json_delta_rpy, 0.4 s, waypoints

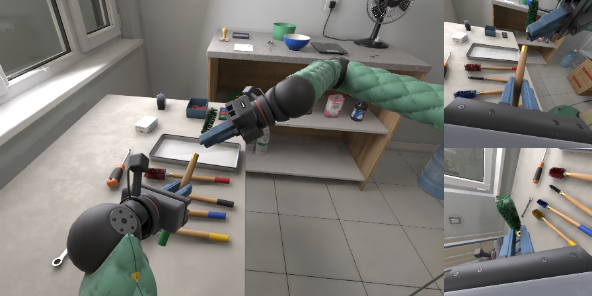R 791 -133 264, 83 29 -48, -29 -51 -81, 11. L 821 -36 199, -16 -89 -42, -98 17 1, 16. Camera 680 309 577, 14 -79 -59, -98 -20 4

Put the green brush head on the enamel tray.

{"right": {"position": {"x": 10.4, "y": -80.1, "z": 26.7}, "rotation": {"roll": 0.8, "pitch": 0.3, "yaw": -0.4}, "grip": 0.00}, "left": {"position": {"x": -1.3, "y": 1.5, "z": -9.5}, "rotation": {"roll": 4.4, "pitch": 2.9, "yaw": 13.5}, "grip": 0.00}}
